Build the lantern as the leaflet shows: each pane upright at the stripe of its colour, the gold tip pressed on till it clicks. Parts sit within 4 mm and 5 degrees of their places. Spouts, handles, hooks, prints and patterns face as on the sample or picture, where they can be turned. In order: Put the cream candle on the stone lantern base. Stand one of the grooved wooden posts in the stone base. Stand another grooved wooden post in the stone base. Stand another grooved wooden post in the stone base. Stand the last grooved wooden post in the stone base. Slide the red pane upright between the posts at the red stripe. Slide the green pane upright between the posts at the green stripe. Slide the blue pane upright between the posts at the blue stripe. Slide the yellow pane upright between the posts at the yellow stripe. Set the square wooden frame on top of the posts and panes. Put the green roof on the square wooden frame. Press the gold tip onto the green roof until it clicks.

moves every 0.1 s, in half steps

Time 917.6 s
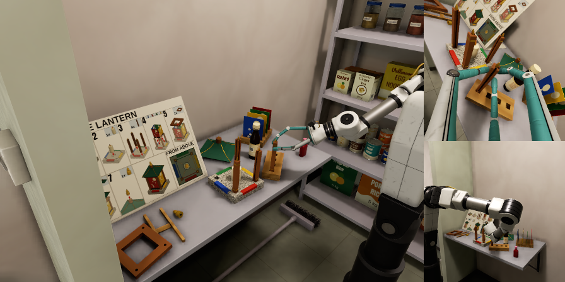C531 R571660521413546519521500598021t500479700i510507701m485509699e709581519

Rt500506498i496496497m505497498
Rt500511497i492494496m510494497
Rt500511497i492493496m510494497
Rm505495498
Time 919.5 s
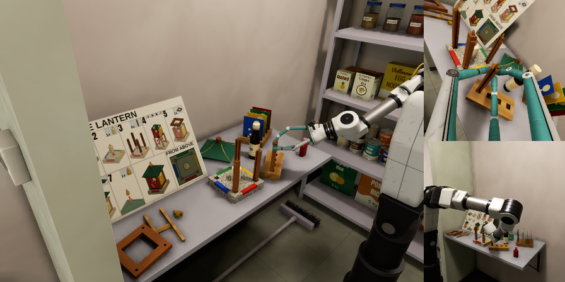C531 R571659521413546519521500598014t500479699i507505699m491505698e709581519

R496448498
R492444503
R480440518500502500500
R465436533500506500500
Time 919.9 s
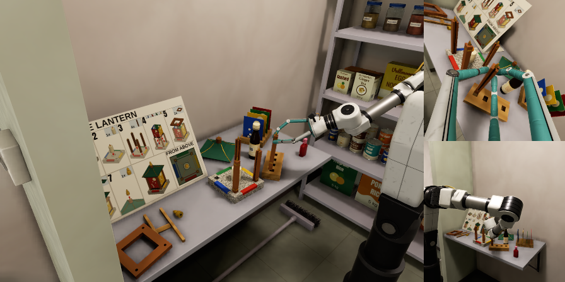C531 R570651522413546519521500598014t500479699i507505698m490505698e711577519

R444432551500512500500
R431428561500518500500e447462531
R419428564500524500500e425456539
R415430562500526500500t500511497i498492498m500495499
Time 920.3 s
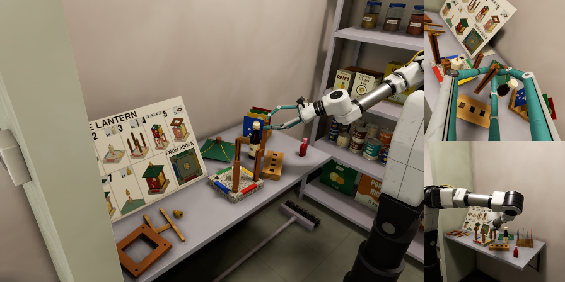C531 R561641531415547524528501596014t500479699i507505698m490505698e702571524

R413434554500526500500
R412438546500526500500
R408446530500526500500
R409458516500524500500
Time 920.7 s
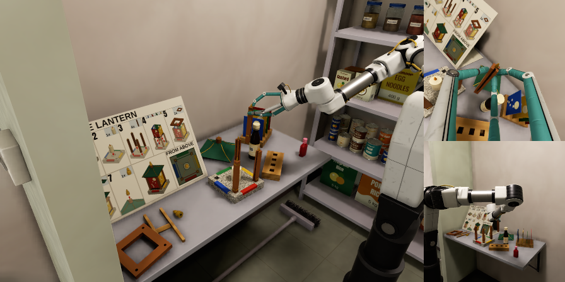C531 R544629543420547538544501590014t500479699i507505698m490505698e685563530

R411472498500522500500
R418484483502520500500
R422496465502518500500
R427510448502518500500
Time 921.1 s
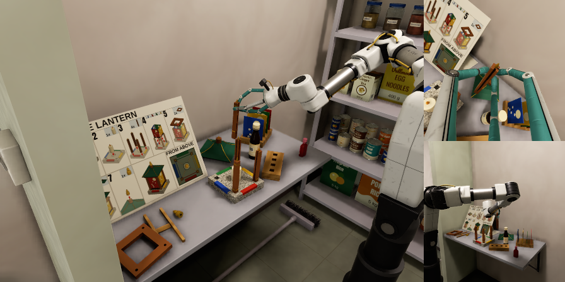C531 R530626542426547548554501584014t500479699i507505698m490505698e664560532

R431524430500520500500
R436536413500524500500
R445546399500526500500
R452552390500526502500
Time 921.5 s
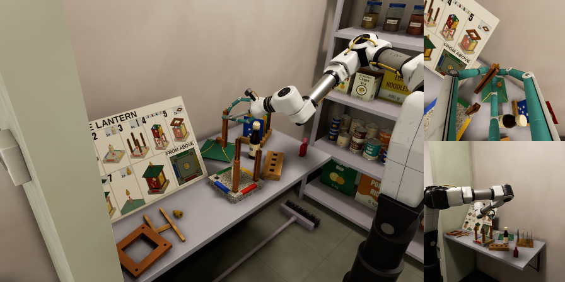C531 R519632530433547557565501576014t500479699i507505698m490505698e640564530

R460558387500526502500
R466562389500524500500
R471560402500518500500
R479556420500512500500
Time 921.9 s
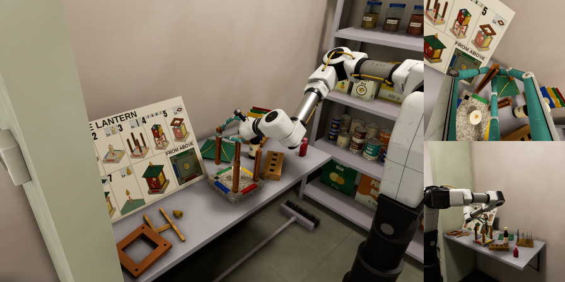C531 R513642512441547566575501566014t500479699i507505698m490505698e618575521

R487548451
R495540472
R499524492
hold
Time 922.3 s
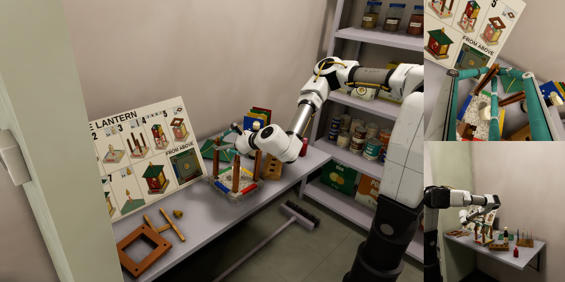C531 R511650506443547567577502564014t500479699i507505698m490505698e612581517

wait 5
R500498498
hold
hold
R504502502500496498500
